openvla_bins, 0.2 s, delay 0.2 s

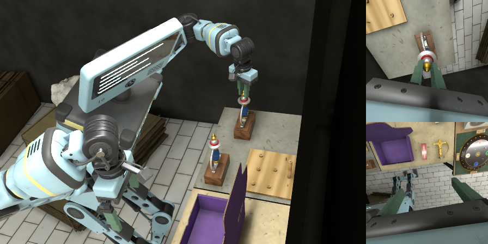R -131 186 883, 13 75 65, -23 66 -71, 110. L 250 -120 1587, 13 74 66, -67 -42 61, 19. Base. Camera 1187, -13 -75 -65

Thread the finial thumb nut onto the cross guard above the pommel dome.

128 128 128 128 128 128 255 129 128 127 139 188 183 25 128 128 128
